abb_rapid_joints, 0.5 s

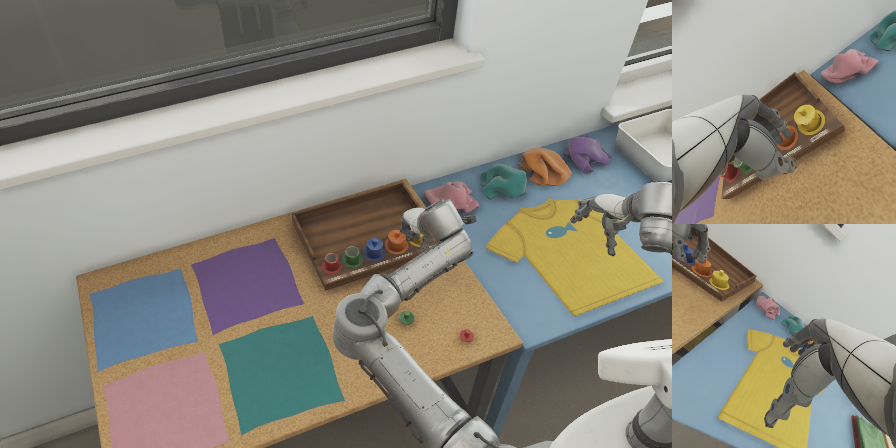R joints 43 71 -12 135 69 -100 58, 548 -331 207, 0 0 -100, 100 0 0, 104, tips 9 -10 133, 25 112 135, 7 113 135, -11 113 131. L joints 87 37 -78 91 56 -75 78, 766 26 110, 1 0 -100, -100 -1 -1, 31, tips 15 -27 134, 26 -74 135, 6 -74 135, -11 -43 71. Torso joints 559. Base. Camera -161 619 1338, 64 -25 -73, -38 -93 -2
T_ROB_R: MoveAbsJ [42.9,71.3,-12.3,135.3,69.1,-100.4,58.3], vmax, fine, tool0;
T_ROB_R: g_MoveTo 103.7;
T_ROB_R: Set_thumb [8.8,-10.0,133.1];
T_ROB_R: Set_index [24.9,112.2,134.9];
T_ROB_R: Set_middle [6.5,112.7,135.3];
T_ROB_R: Set_ring [-11.4,113.1,131.3];
T_ROB_L: MoveAbsJ [86.9,36.5,-77.7,90.7,55.5,-74.7,78.2], vmax, fine, tool0;
T_ROB_L: g_MoveTo 30.7;
T_ROB_L: Set_thumb [14.7,-27.2,134.3];
T_ROB_L: Set_index [25.9,-74.1,135.2];
T_ROB_L: Set_middle [6.4,-74.1,134.9];
T_ROB_L: Set_ring [-10.6,-43.4,71.1];
Set_torso [559.4];
Set_base [0.0,0.0,0.0];

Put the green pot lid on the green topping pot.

T_ROB_R: MoveAbsJ [42.3,71.3,-12.4,135.4,68.5,-100.1,58.3], vmax, fine, tool0;
T_ROB_L: MoveAbsJ [80.9,48.2,-77.2,112.3,51.4,-79.1,86.2], vmax, fine, tool0;
T_ROB_L: g_MoveTo 30.5;
T_ROB_L: Set_thumb [14.3,-27.4,134.3];
T_ROB_L: Set_index [25.9,-74.0,135.2];
T_ROB_L: Set_ring [-10.7,-43.4,71.1];
Set_torso [562.6];
Set_base [0.0,-0.1,0.0];
